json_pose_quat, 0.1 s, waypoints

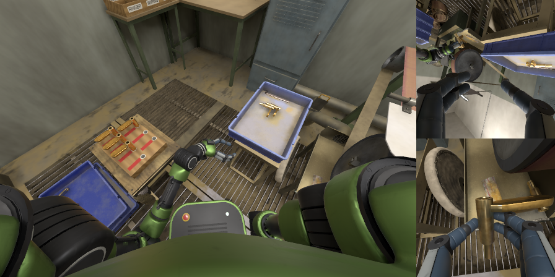R 198 -608 471, 46 -46 -76, -69 -72 2, 21, tips 0 -19 145, 12 20 146, -12 19 146. L 404 -135 677, 2 -93 -37, 99 8 -15, 52, tips 0 35 145, 12 -34 146, -12 -34 147. Base. Head -4 58. Camera 100 -7 1284, 53 -4 -85, -7 -100 0
{"right": {"position": [0.198, -0.608, 0.471], "rotation": [0.137, 0.873, -0.345, 0.316], "gripper": 0.021, "thumb": [0.000, -0.019, 0.145], "index": [0.012, 0.020, 0.146], "middle": [-0.012, 0.019, 0.146]}, "left": {"position": [0.404, -0.135, 0.677], "rotation": [0.371, 0.528, 0.635, -0.424], "gripper": 0.052, "thumb": [0.000, 0.035, 0.145], "index": [0.012, -0.034, 0.146], "middle": [-0.012, -0.034, 0.147]}, "base": [0.000, 0.000, 0.000], "head": [-0.070, 1.012]}

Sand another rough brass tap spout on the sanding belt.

{"right": {"position": [0.182, -0.629, 0.474], "rotation": [0.139, 0.874, -0.344, 0.314], "gripper": 0.008, "thumb": [0.000, -0.003, 0.139], "index": [0.012, 0.005, 0.140], "middle": [-0.012, 0.004, 0.140]}, "left": {"position": [0.396, -0.147, 0.693], "rotation": [0.382, 0.578, 0.582, -0.426], "gripper": 0.053, "thumb": [0.000, 0.035, 0.146], "index": [0.012, -0.035, 0.146], "middle": [-0.012, -0.035, 0.147]}, "base": [0.000, 0.001, -0.001], "head": [-0.086, 1.008]}
